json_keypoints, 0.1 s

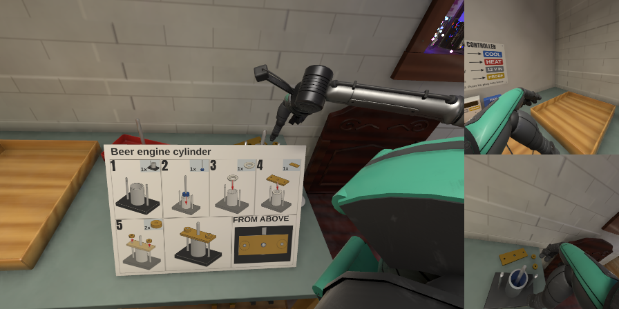R 397 -505 223, 27 1 -96, 44 -89 11, 76, tips 15 1 124, 24 92 125, 6 92 125, -10 40 66, -22 39 60. L 485 249 204, 61 -41 -67, -78 -48 -41, 96, tips 15 12 123, 21 -106 124, 4 -106 125, -13 -107 122, -28 -104 102. Base. Head -41 37. Camera 107 -57 555, 54 -53 -66, -65 -75 6
{"right": {"points": [364.7, -505.4, 338.1, 375.9, -461.7, 217.0, 417.7, -547.5, 228.0], "thumb": [14.5, 1.2, 124.0], "index": [23.9, 92.2, 125.1], "middle": [6.4, 92.5, 125.1], "ring": [-9.8, 40.0, 66.3], "little": [-21.5, 38.8, 59.8]}, "left": {"points": [411.4, 298.6, 284.6, 440.0, 221.1, 179.9, 529.9, 276.6, 227.7], "thumb": [15.0, 12.0, 123.1], "index": [21.1, -105.6, 124.2], "middle": [4.0, -106.2, 125.3], "ring": [-12.6, -106.9, 121.5], "little": [-28.1, -104.4, 102.2]}, "base": [0.0, 0.0, 0.000], "head": [-0.717, 0.644]}

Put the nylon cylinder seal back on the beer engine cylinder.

{"right": {"points": [352.6, -509.0, 338.8, 352.6, -467.2, 216.4, 408.5, -544.7, 227.8], "thumb": [14.5, 1.5, 124.4], "index": [23.8, 92.1, 125.5], "middle": [6.5, 91.9, 125.1], "ring": [-9.9, 40.2, 65.8], "little": [-21.4, 38.9, 59.9]}, "left": {"points": [411.3, 298.7, 284.6, 439.9, 221.3, 180.0, 529.9, 276.8, 227.8]}, "base": [-0.1, 0.1, 0.000]}
